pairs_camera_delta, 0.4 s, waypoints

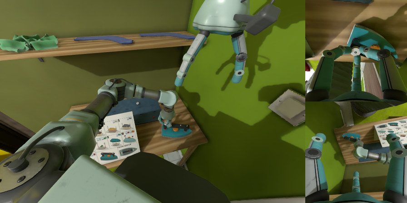R 130 -81 271, 0 72 70, -91 -29 30, 142, tips 0 -82 147, 71 41 147, -71 41 147. L 95 151 709, 0 72 70, 68 -52 53, 18, tips 0 17 146, 14 -12 146, -14 -5 145. Base. Camera 718, 0 -72 -70

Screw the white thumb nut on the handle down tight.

R: position x=+0 y=+0 z=+0 | L: position x=+0 y=+0 z=-1 rotation rx=+0.0 ry=+2.3 rz=+2.2 grip=-15 thumb thumb_x=-1 thumb_y=-17 thumb_z=-9 index index_x=-13 index_y=+26 index_z=-14 middle middle_x=+24 middle_y=-3 middle_z=-12 | base forward=+0 left=+0 turn_left=+0.0
